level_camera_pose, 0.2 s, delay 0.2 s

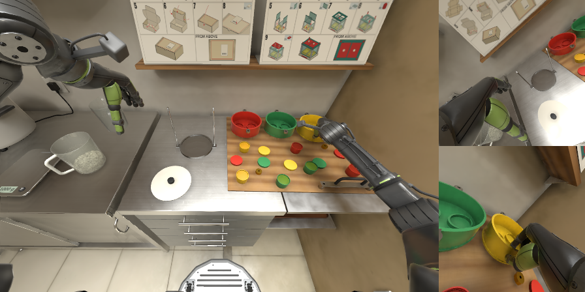R 459 484 548, 19 93 33, 47 -38 80, 0, tips 14 34 124, 17 51 125, 6 45 63, -10 43 56, -22 41 51. L -229 225 329, 0 100 0, 0 0 -100, 96, tips 15 12 123, 21 -106 124, 4 -106 125, -13 -107 122, -28 -104 102. Base. Head 0 46. Camera 542, 0 72 69, 100 0 0
R615621387519593533547462580000t500500500i500500500m500500500r500500500l500500500 L443556332500600500500500400096t500500500i500500500m500500500r500500500l500500500 B500500500 E500500

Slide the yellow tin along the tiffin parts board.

R615621387519593533547462580017t501488500i499516500m500498503r501498502l500499503
